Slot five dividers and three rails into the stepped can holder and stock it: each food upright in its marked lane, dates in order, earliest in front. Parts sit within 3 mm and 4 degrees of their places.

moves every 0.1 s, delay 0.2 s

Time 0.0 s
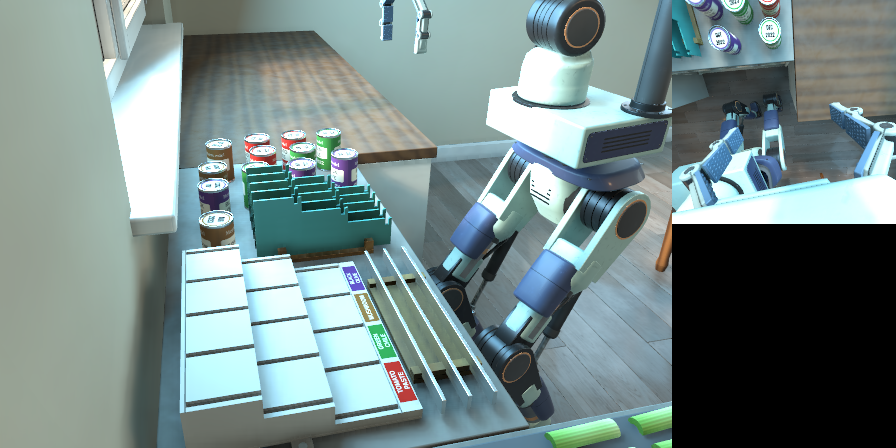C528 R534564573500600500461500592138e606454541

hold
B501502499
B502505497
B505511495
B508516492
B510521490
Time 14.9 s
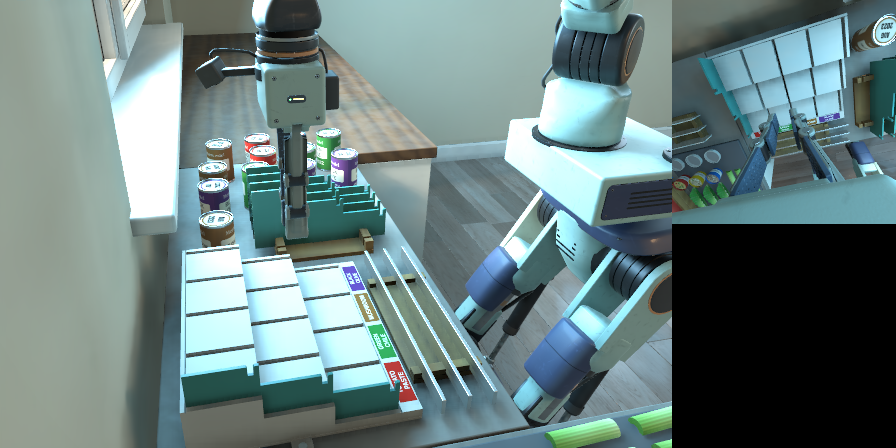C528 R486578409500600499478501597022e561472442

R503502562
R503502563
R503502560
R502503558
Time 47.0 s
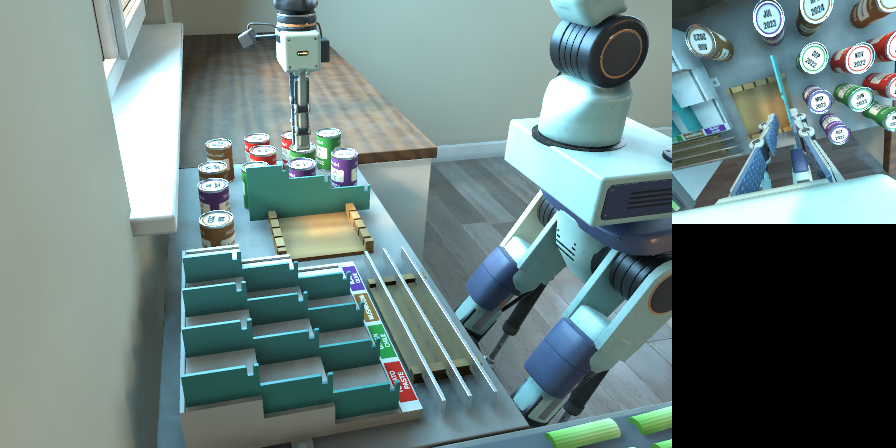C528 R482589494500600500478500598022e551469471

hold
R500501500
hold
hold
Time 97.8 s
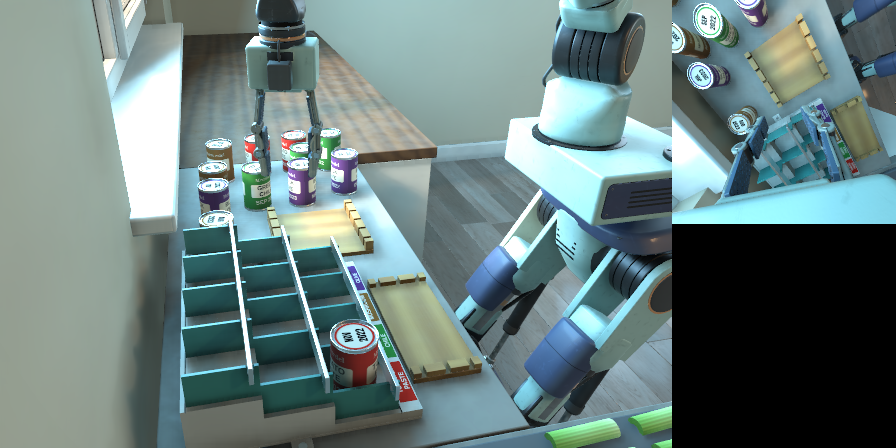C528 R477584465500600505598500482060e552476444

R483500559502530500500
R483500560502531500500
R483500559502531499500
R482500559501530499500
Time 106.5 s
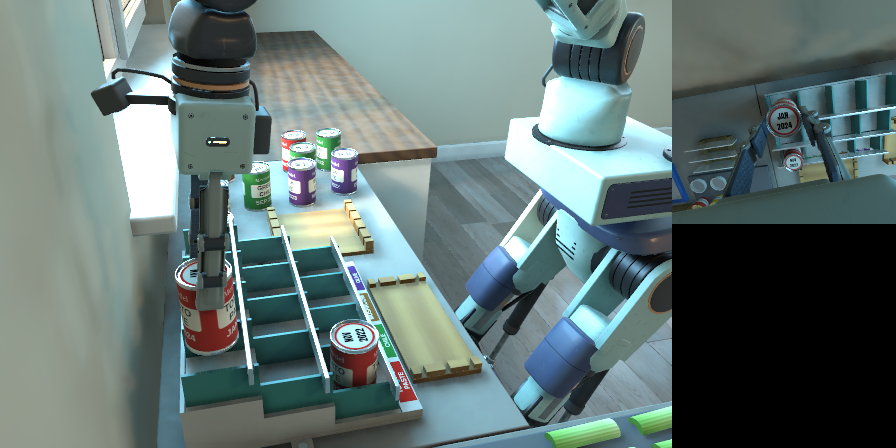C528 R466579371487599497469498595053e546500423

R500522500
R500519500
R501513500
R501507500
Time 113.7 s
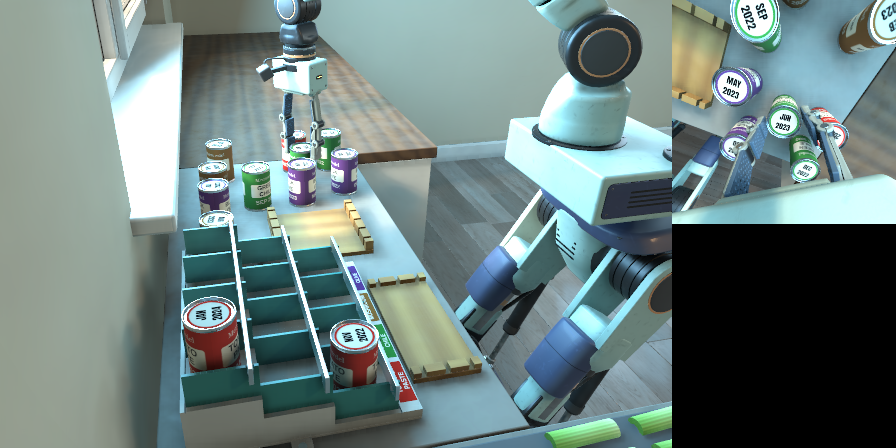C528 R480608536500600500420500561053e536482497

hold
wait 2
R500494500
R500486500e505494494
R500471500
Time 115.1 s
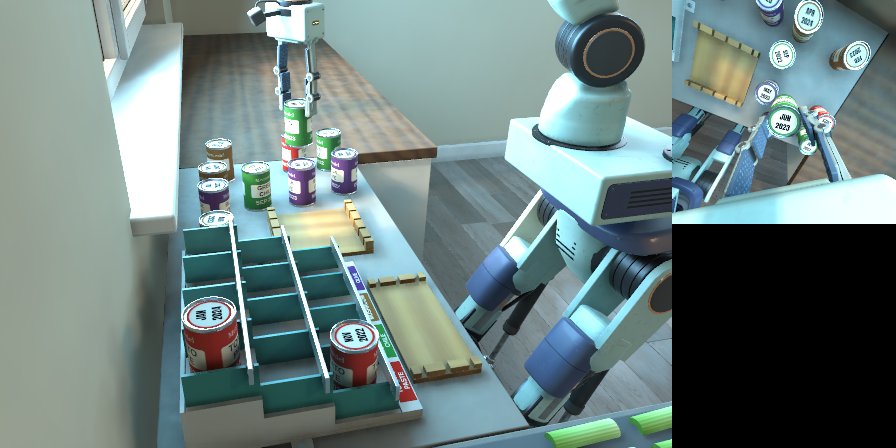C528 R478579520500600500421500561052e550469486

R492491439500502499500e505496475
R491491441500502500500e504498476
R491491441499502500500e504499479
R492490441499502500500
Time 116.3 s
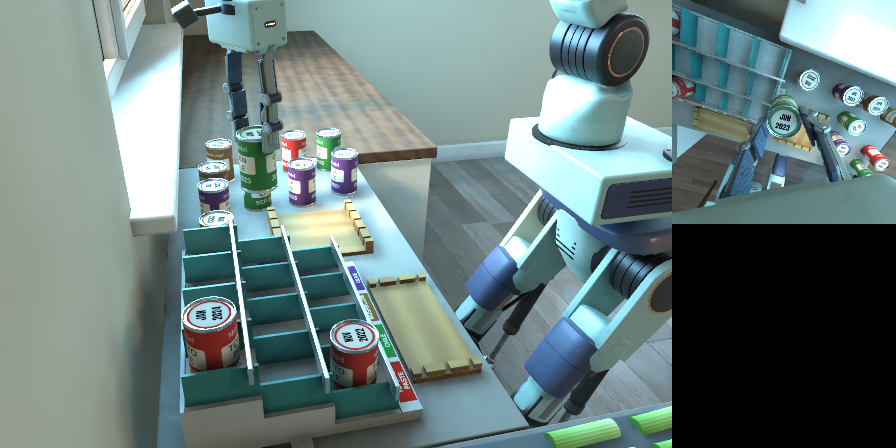C528 R468568441500600500427500569052e550472457

R492491441500502500500
R491491440500502500500
R491491441499502501500e486527471
R492494446499502501500
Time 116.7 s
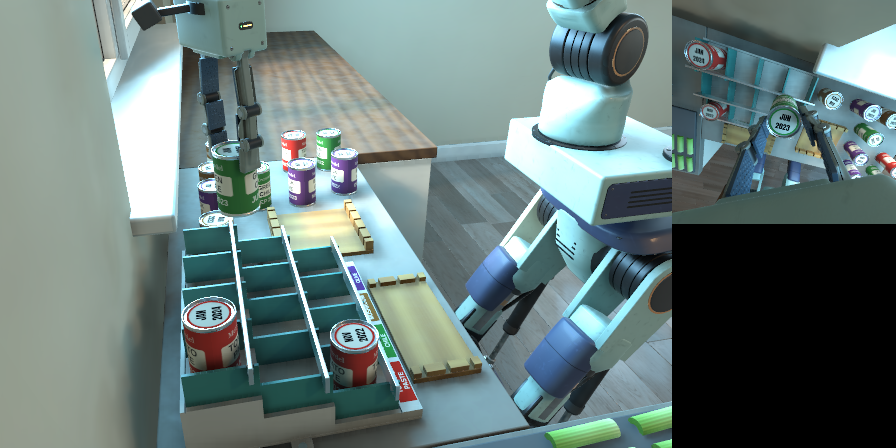C528 R464564415501600500429500571052e545481447

R493498453
R494508463499501500500
R495517472499501500500
R497522482
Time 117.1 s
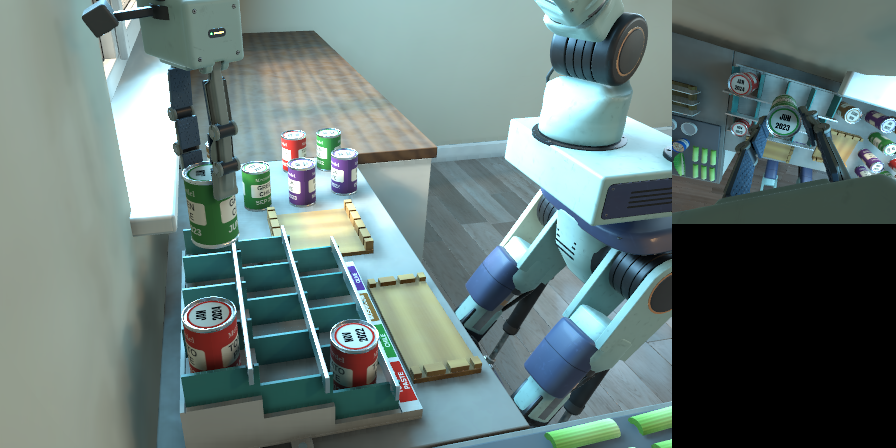C528 R462564394501600500431500572052e539495436

R498522490
R499517496
R500510499
R501504500
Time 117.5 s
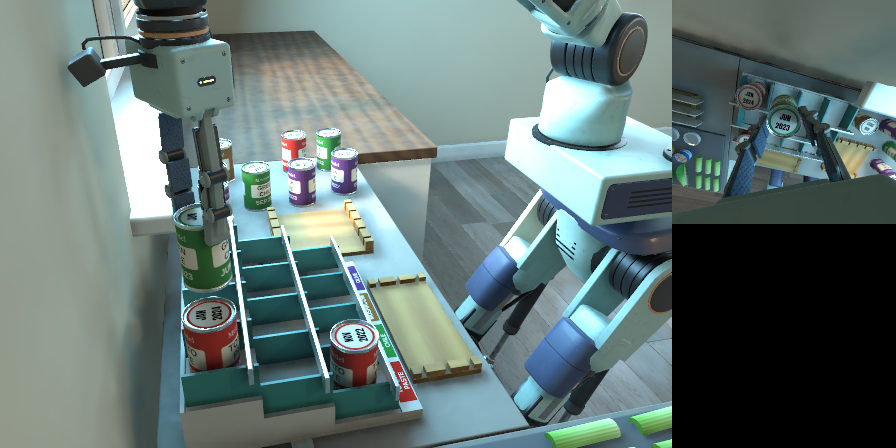C528 R461573389500600499431501573052e537500433

hold
R500499501
hold
hold
hold
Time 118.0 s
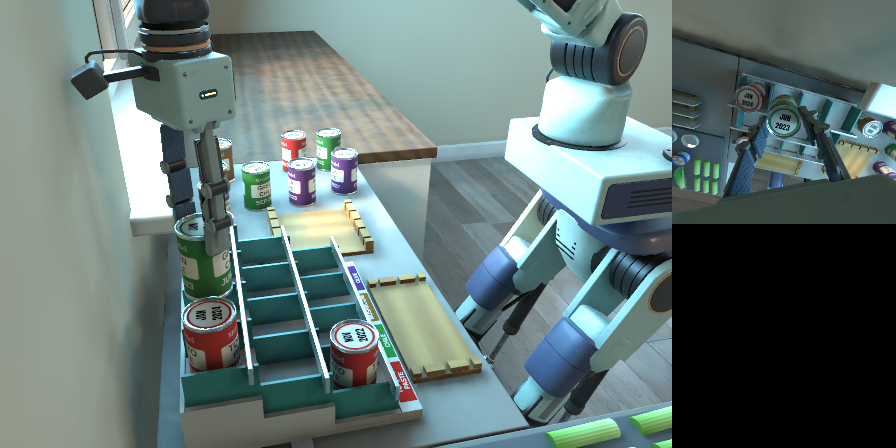C528 R461574389500600499431501573052e537500433

R500503500
R499507500
R500510500
R500511500
R500517500
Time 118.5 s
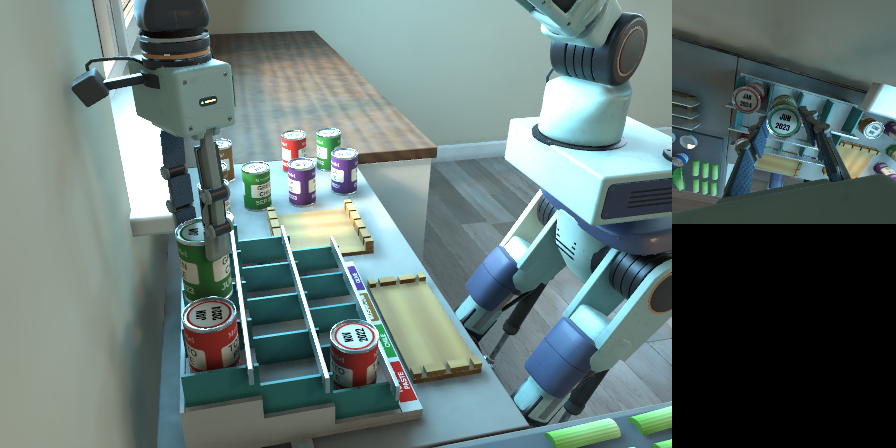C528 R461577389500600499431501573052e537500433

R500524500
R500524500
R500519500
R500512500
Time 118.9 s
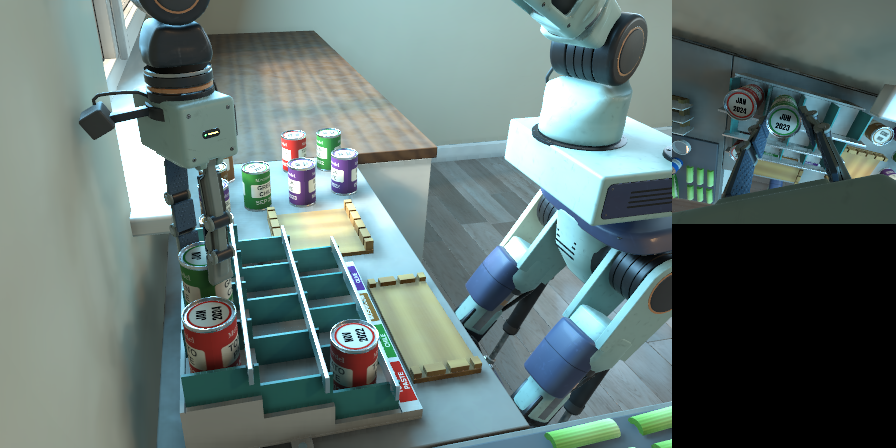C528 R461587389500600499431501573052e536502432

R500508500
hold
hold
hold
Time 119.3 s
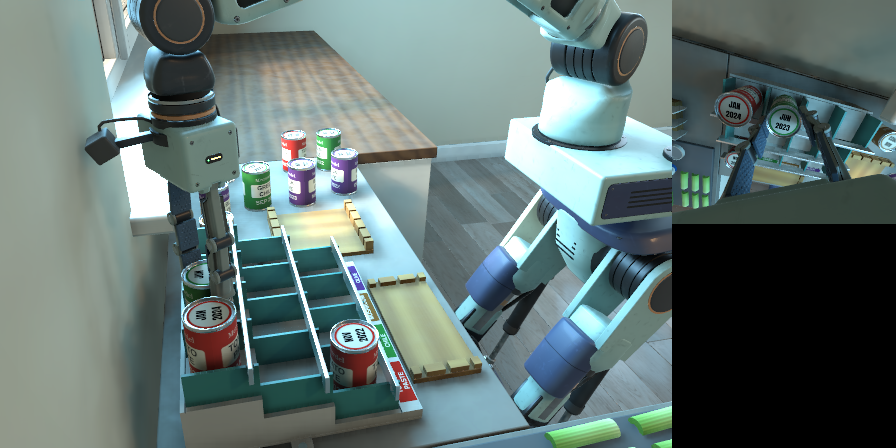C528 R461590389500600499431501573052e536503432

R500501500500500500510
R500500500500500500507
hold
hold
hold
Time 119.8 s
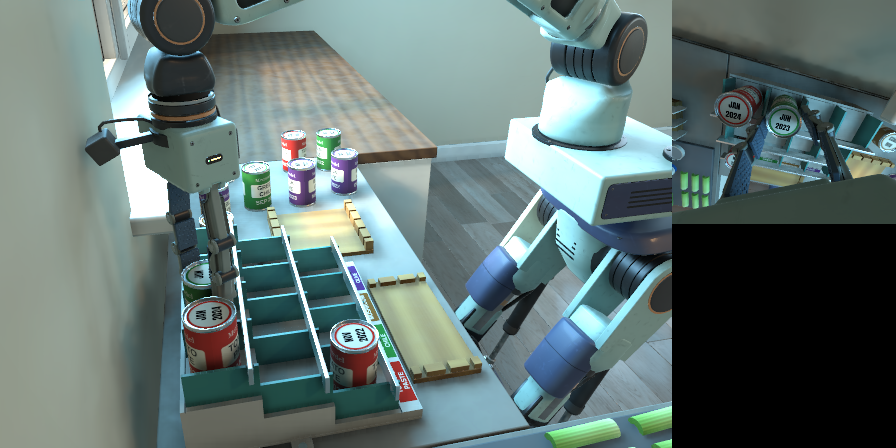C528 R461590389500600499431501573060e536503432

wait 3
R500493500
R500485500
R500473503
R501465507
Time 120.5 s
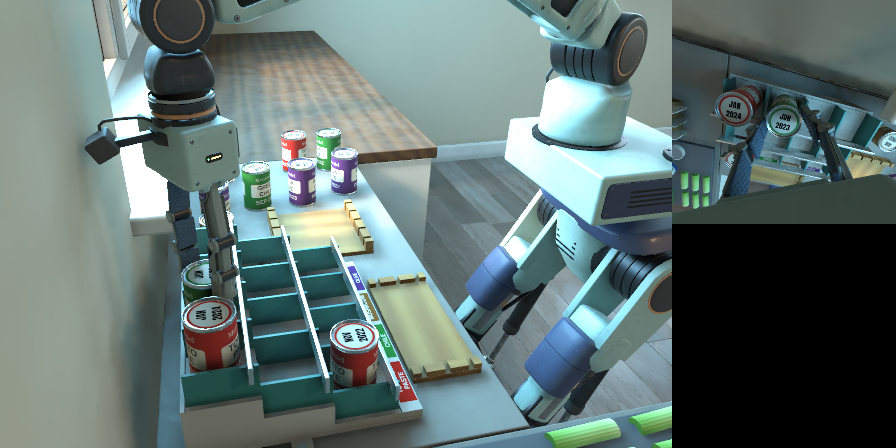C528 R461588389500600499431501573060e536502432

R502465515500501500500
R503473524500504500500
R504485537500512500500
R504494547500522500500
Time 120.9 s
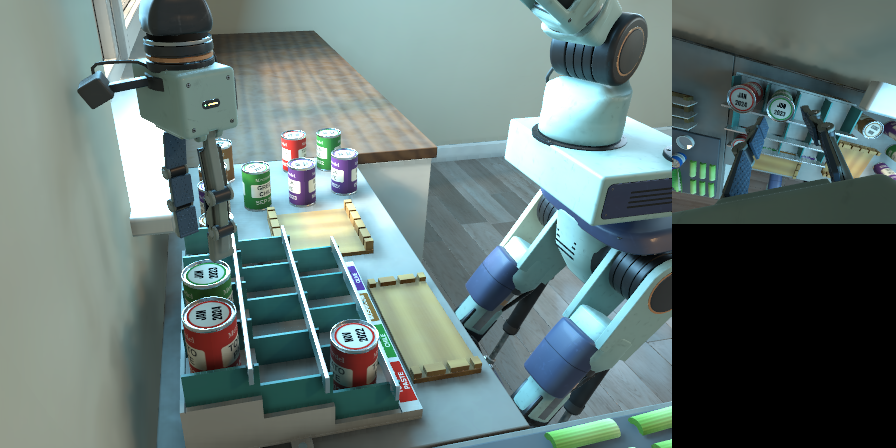C528 R461576392500600499432501573060e538497435

R505501552500531499500e514475514
R505504551500535499500e513481511
R505505551501537499500
R505504553501539499500
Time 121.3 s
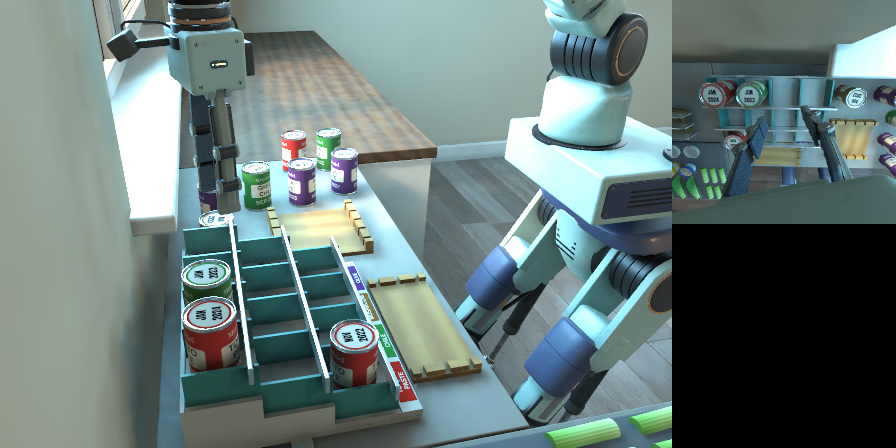C528 R462572411500600498458501591060e544484442

R505505554501539500500
R506505553501539500500
R506505552501538499500
R505505553501538499500
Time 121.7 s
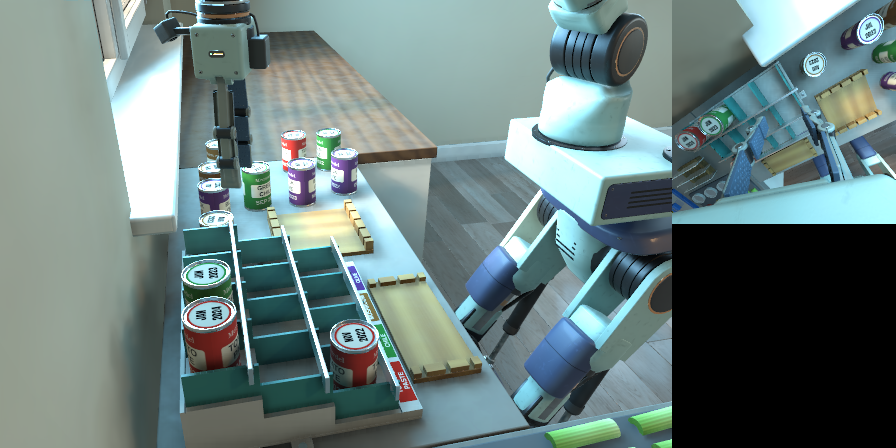C528 R464574434499600499514501599060e548478448

R504505554501538499500
R504504553500538500500
R505505552500539500500
R505505552501539499500e494502505
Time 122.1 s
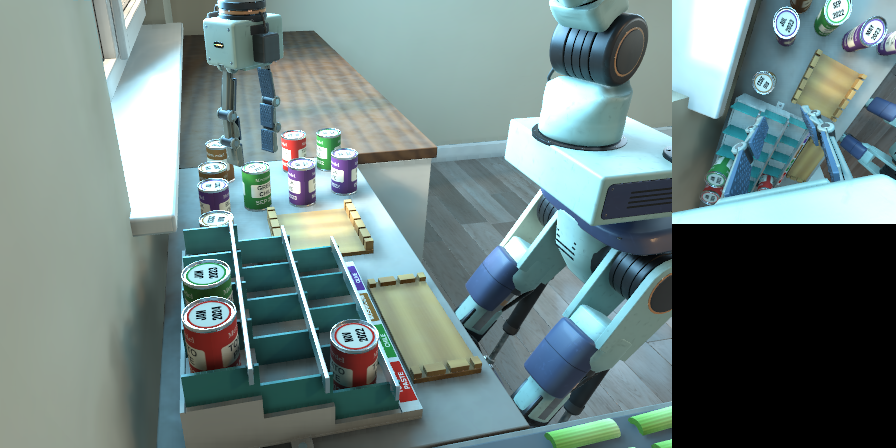C528 R466576457500600499566501575060e549475452

R505505553501538499500e491505505
R505505554501538500500
R505505553501538500500
R505505553500538499500
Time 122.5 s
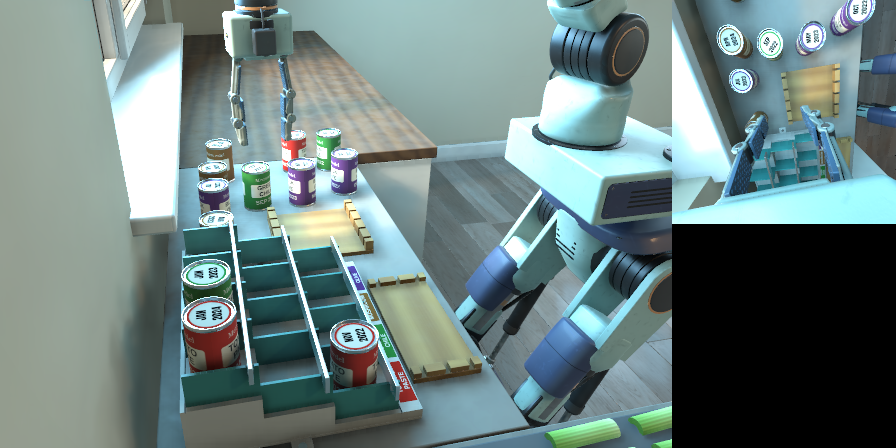C528 R468578484500600500598500519060e546476457

R504505553500539499500
R505505553501539500500
R505504551501538500500
R505504553500538500500
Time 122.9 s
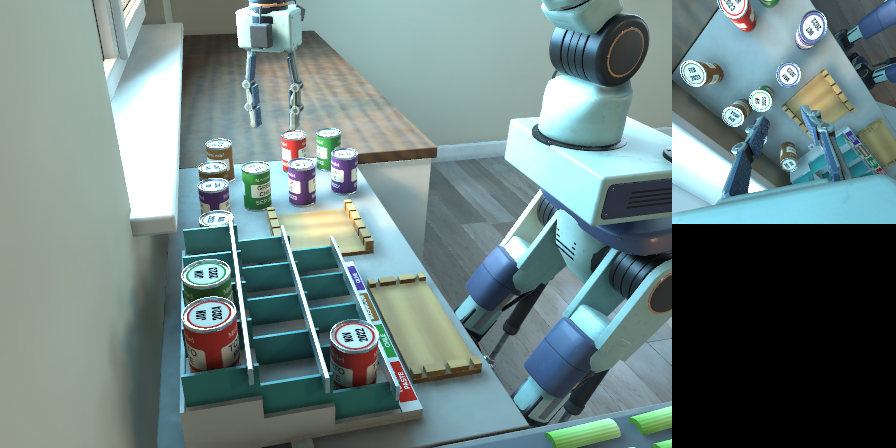C528 R470580507500600500592500461060e539480463

R504505553500538500500
R504505553501538500500e479520520
R505505551501536500500
R505506550500532500500
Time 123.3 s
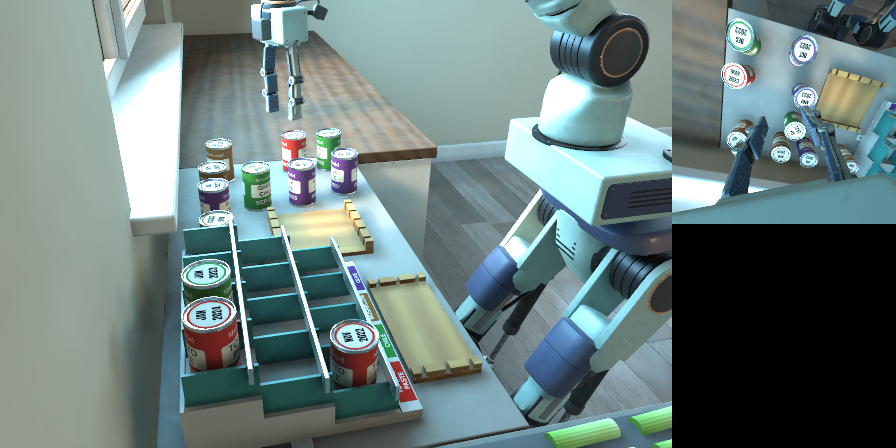C528 R472582530500600499555499416060e530487472

R504512544500524500500
R503518534501514500500
R502522521501506500500
R501523512
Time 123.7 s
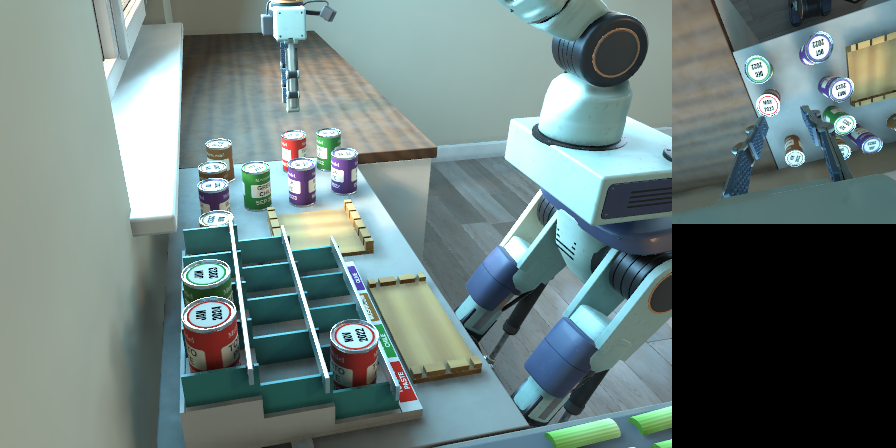C528 R474586550500600499516499401060e524496483

R500519505
R500511501
R500505500
hold
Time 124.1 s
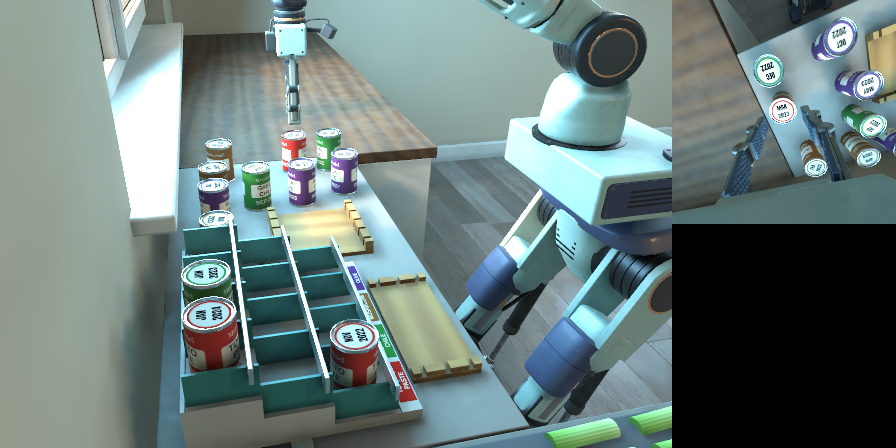C528 R474595555500600500512500401060e521499486

hold
hold
hold
R499506500500501500512
R498512501
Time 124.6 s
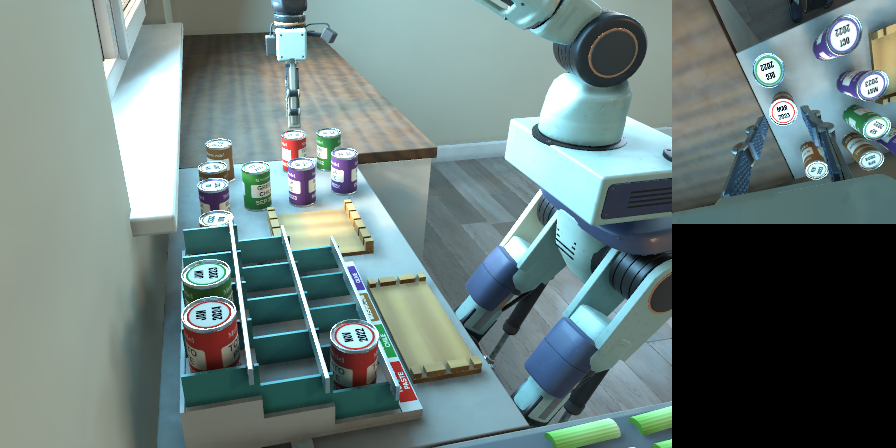C528 R474596555500600500513500401060e521499486

R498514501500500500500
R499513500
R500516500
R500518500
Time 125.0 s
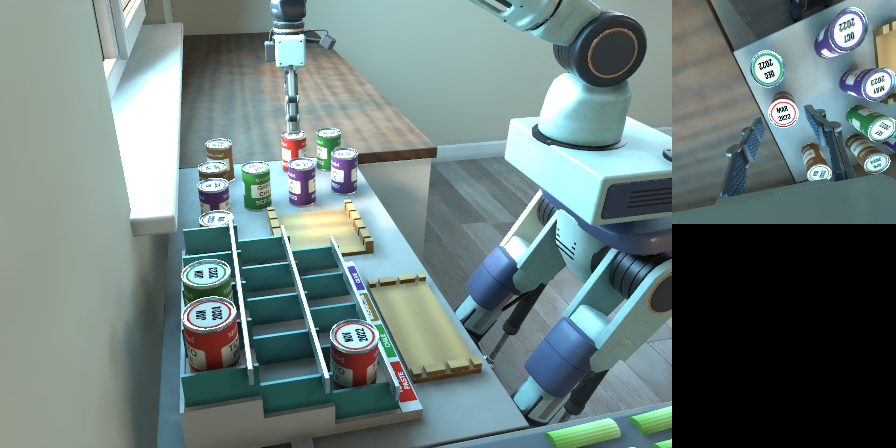C528 R474600555500600500512500401072e520502486

R500515500
R500510500
hold
hold
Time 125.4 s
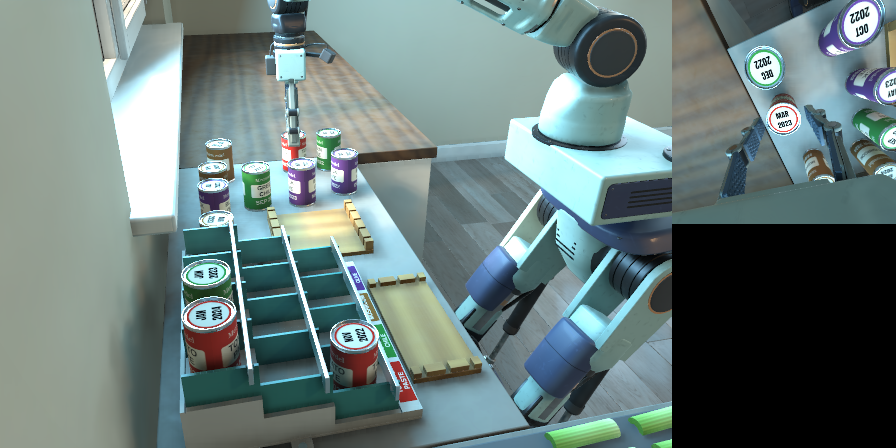C528 R474607555500600500512500401072e519505487

hold
hold
R500500500500500500468
hold
hold
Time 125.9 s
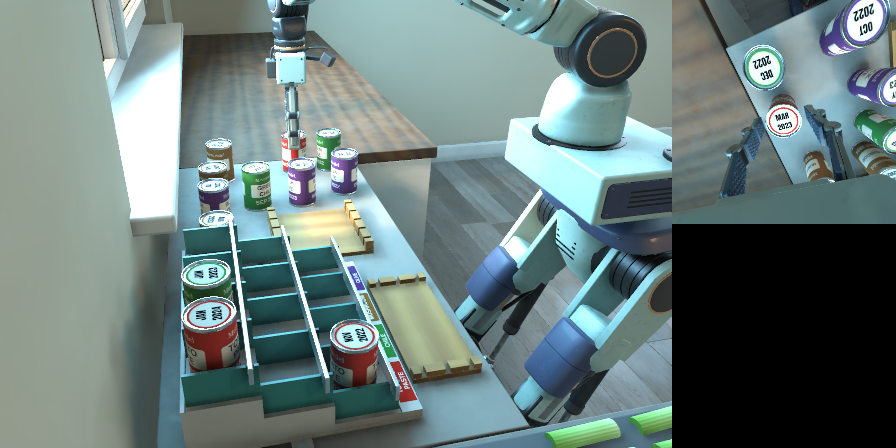C528 R474608555500600500512500401072e519505487

hold
hold
hold
hold
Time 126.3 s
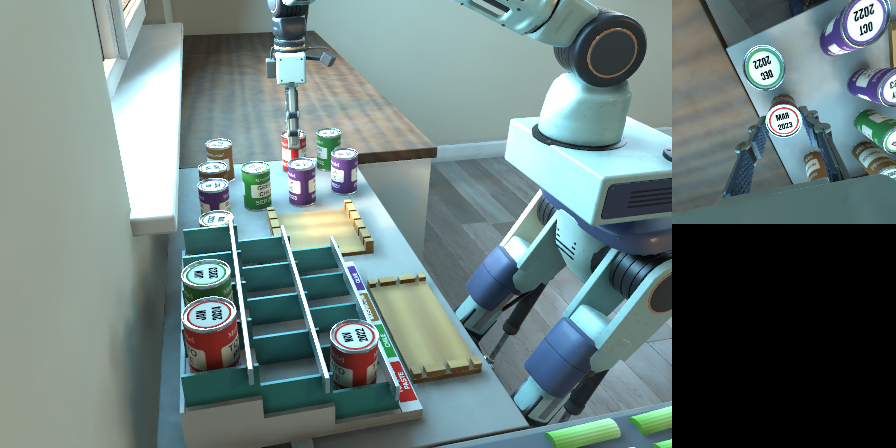C528 R474608555500600500512500401053e519505487

hold
R500493499e500499497
R500484498e502495495
R500470494
R501460489
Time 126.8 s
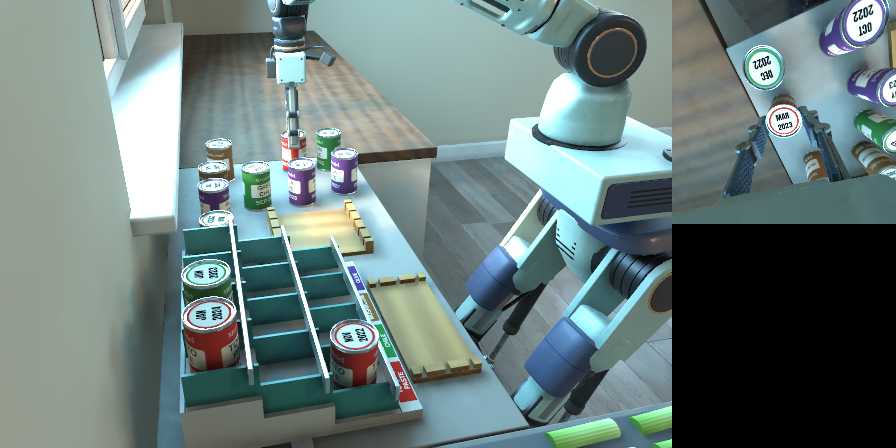C528 R474606555500600500512500401053e519504486

R502457478500497500500
R502462467500493500500
R502472454500483499500
R503481445500474499500
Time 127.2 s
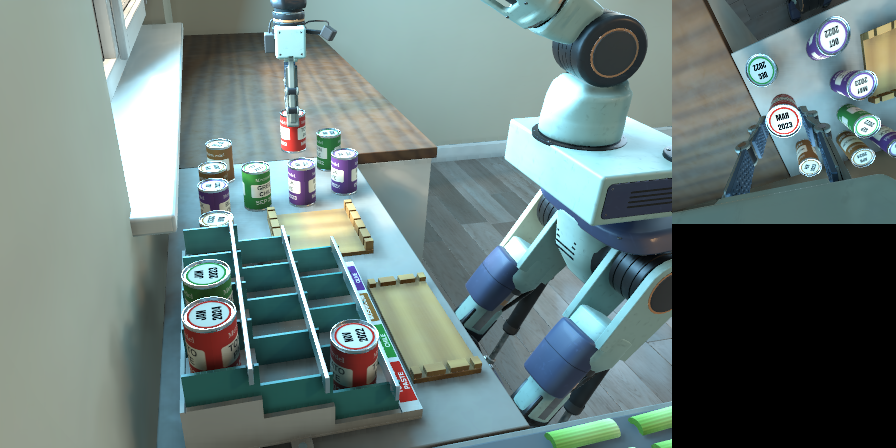C528 R474592550499600500514500401053e523496481

R503488439499468499500e524477465
R504492437499465500500
R504494438499464500500
R504493437499463500500
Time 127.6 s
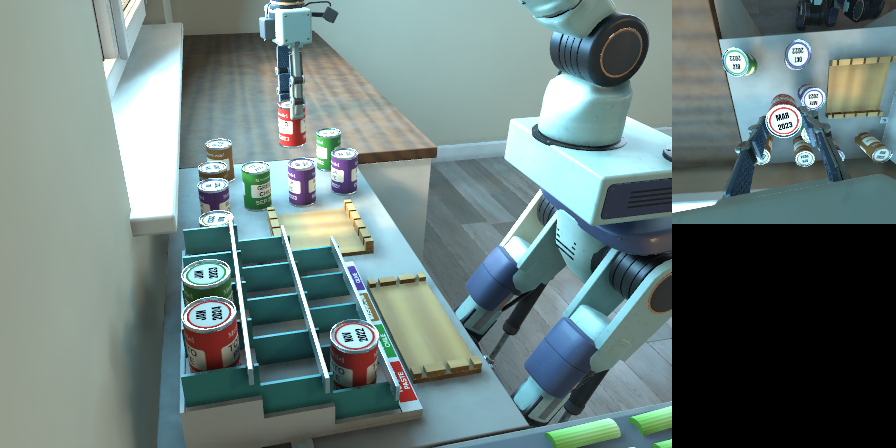C528 R476582524500600500553501415053e536482463

R503493437500464499500
R503493436500463499500
R503493437499464499500
R504493437499464500500e522490487
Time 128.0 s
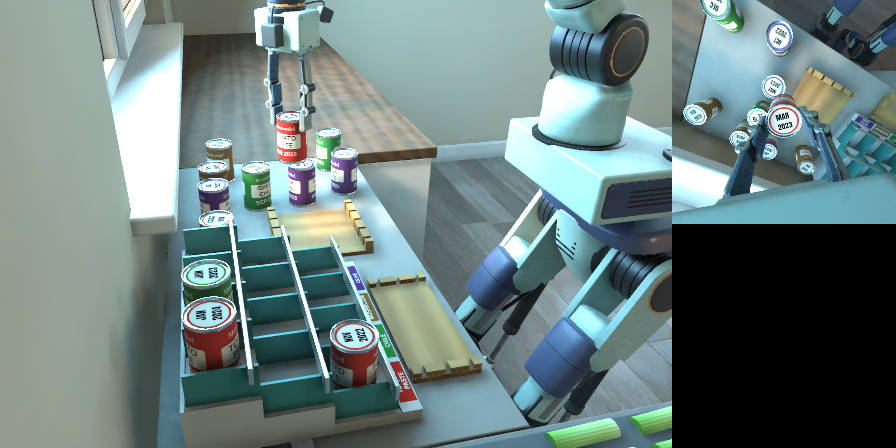C528 R477579496500600501590500455053e549474455

R504493438499464500500
R503493437499463500500
R503493438499464500500
R503493437499464500500
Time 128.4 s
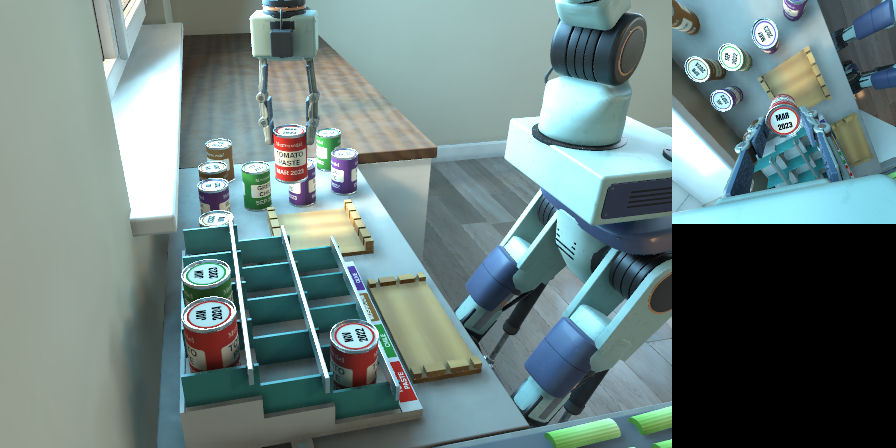C528 R479577469500600501600500509053e558470450

R503493438500465500500
R503493438500465500500
R503494437499464499500
R503493437499464500500
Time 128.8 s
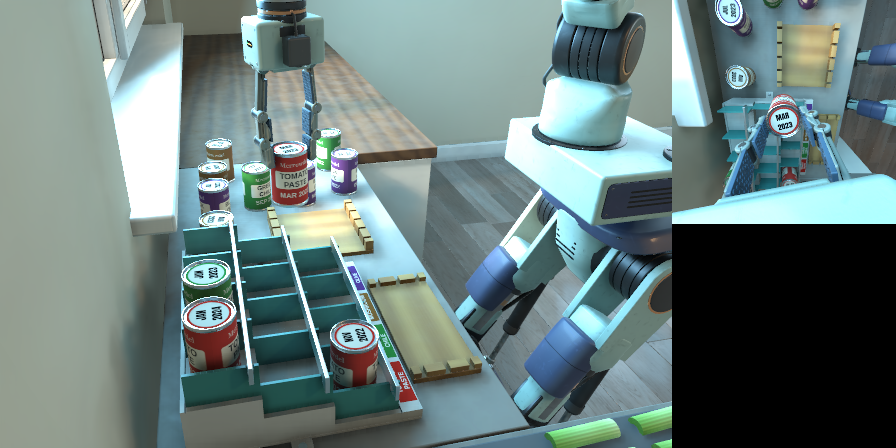C528 R481574441500600501580499560053e562470445

R503493439499464500500e500509483
R504493437499463500500
R503494437500464500500
R502494439499466500500
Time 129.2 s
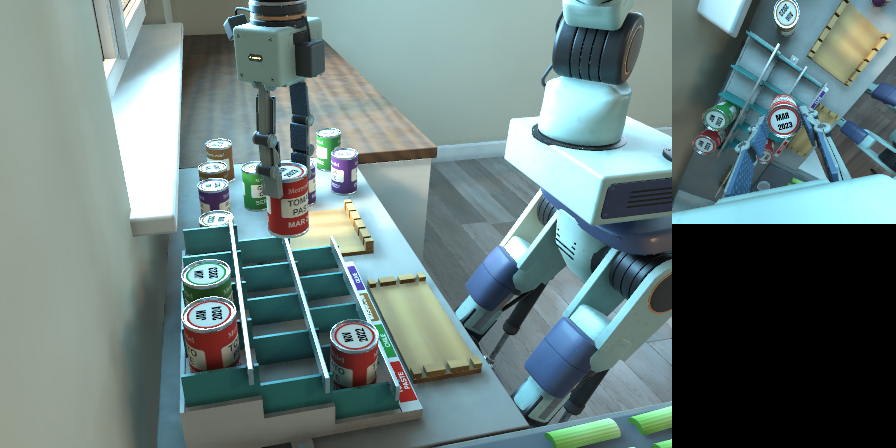C528 R482571414500600501536499593053e561474438

R503495442499470500500
R502499449499476500500
R502508457499484500500
R501518468499491501500
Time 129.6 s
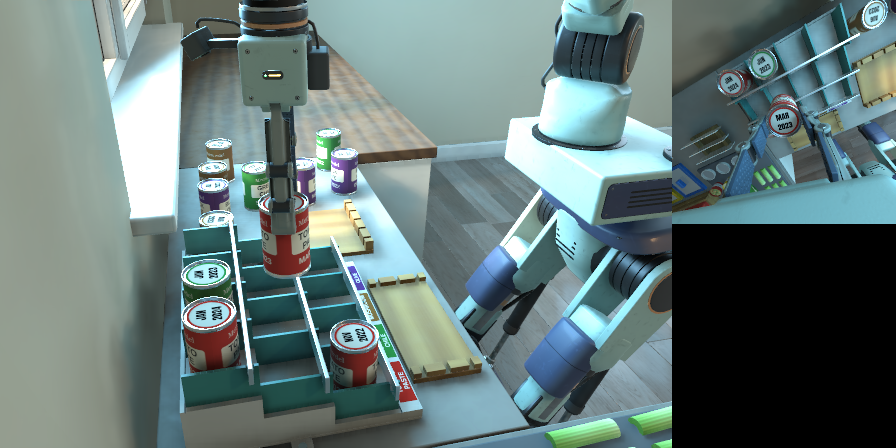C528 R484569388500600502489498599053e557482430

R501523481
R500523490
R499518496
R500512499
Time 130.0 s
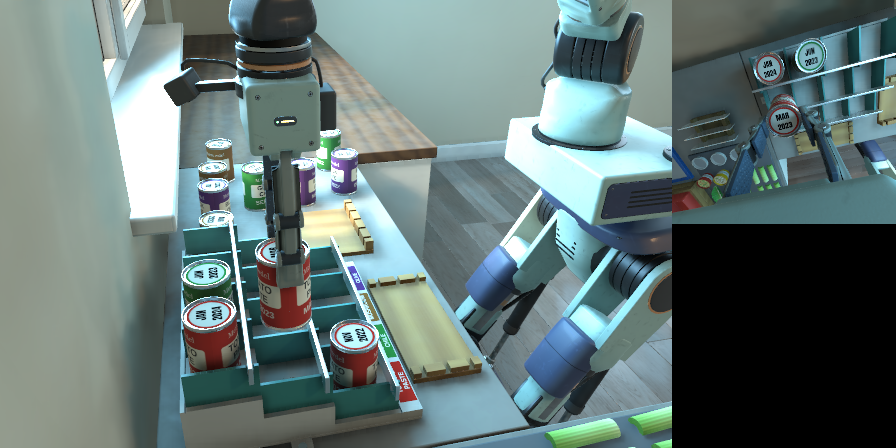C528 R485577375499600501476499597053e555489425

hold
hold
R500499500
hold
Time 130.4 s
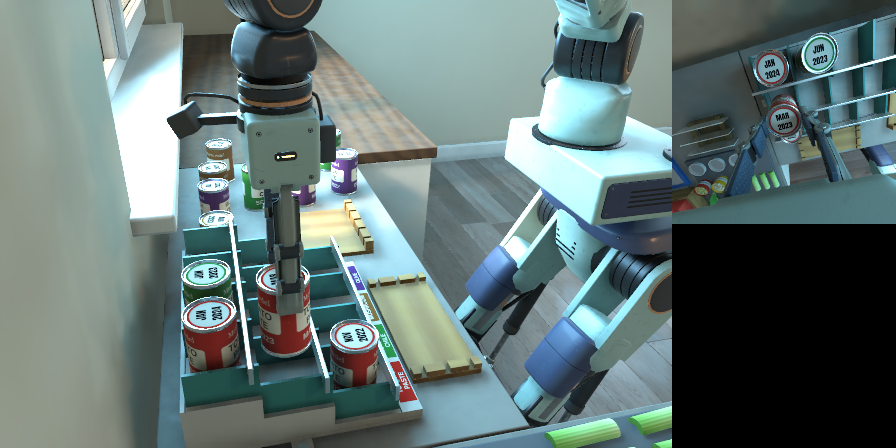C528 R485582375499600501477499597053e555490424

hold
R500503500
R499507500
R499510499
R500511499
R501517500
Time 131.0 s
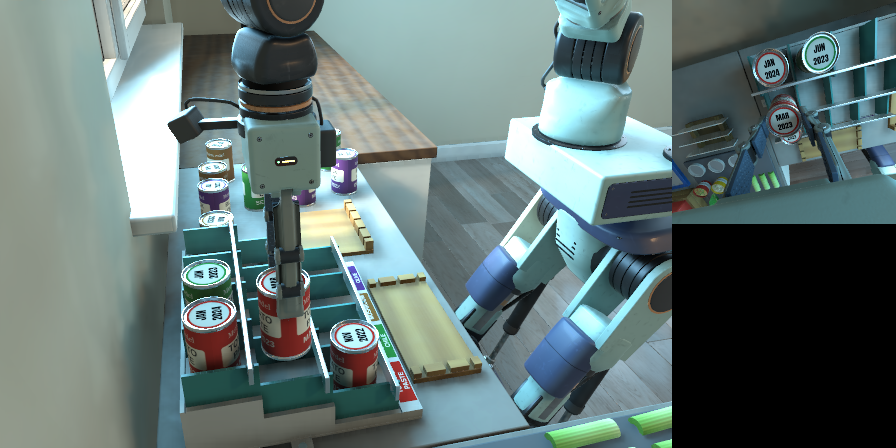C528 R484584375499600501477499597053e554491423

R500522500
R500522500
R500518500
R500512501
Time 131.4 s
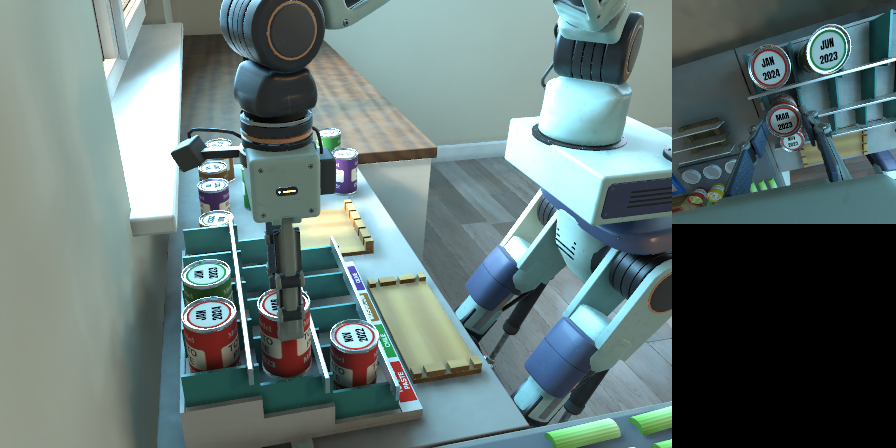C528 R484592374499600501477499597053e553494422

R500507500
R500502500
hold
hold
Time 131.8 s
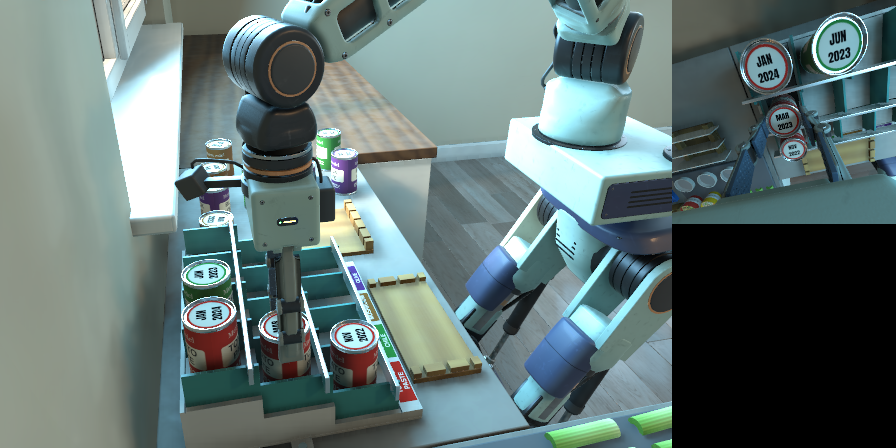C528 R484597375499600501477499597053e552495421

R500501500500500500510
R500500500500500500507
hold
hold
hold
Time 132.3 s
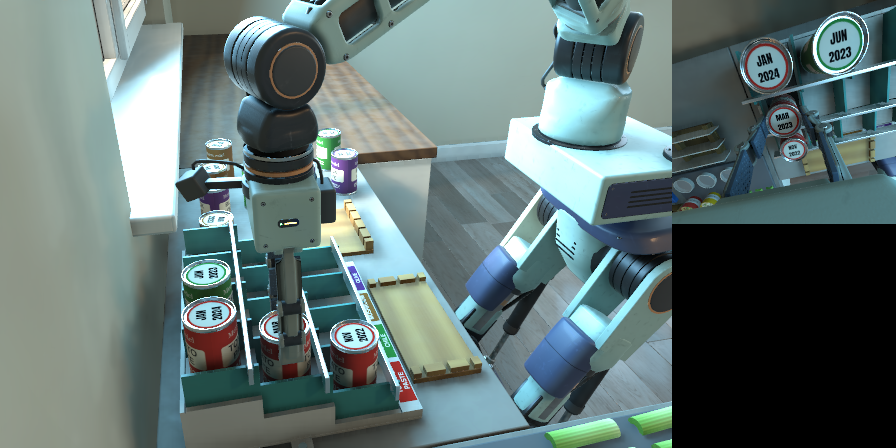C528 R485597375499600501477499597060e552495421

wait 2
R500493500
R500485500
R500472501
R500462503e507487506
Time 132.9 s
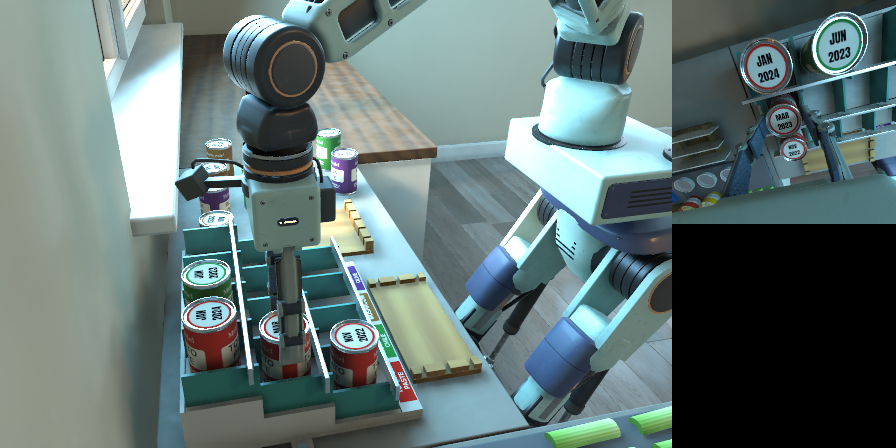C528 R485596375499600501477499597060e553495421

R501460510e509484509
R502466518e508481513
R502476530e509477517
R502486540
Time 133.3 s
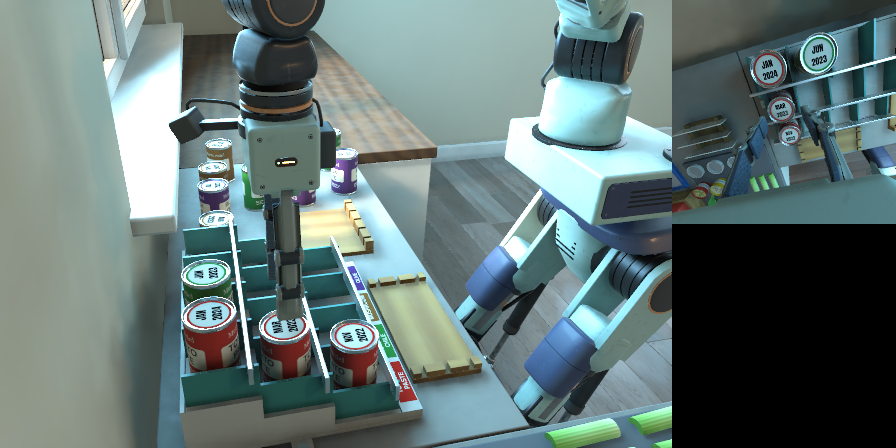C528 R485582376499600501477499597060e555489425

R503496551
R503501559
R504503563
R504504561500501499500
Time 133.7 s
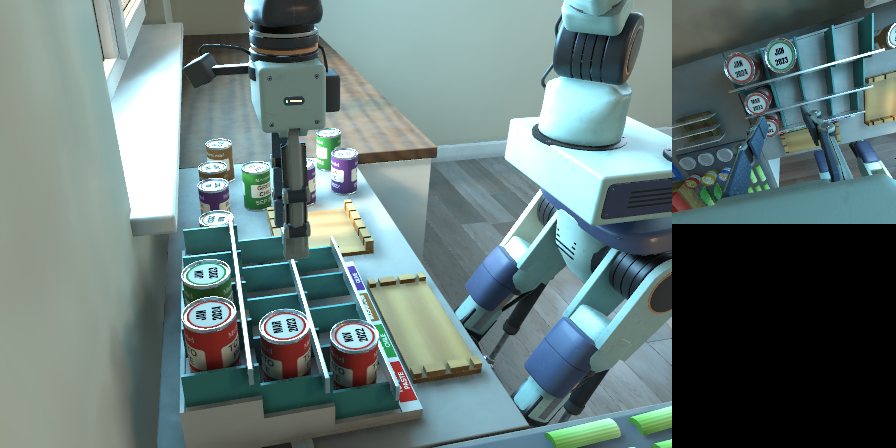C528 R485575397499600501477499597060e561475437

R504504561
R503504561
R503504562
R503504562501501500500
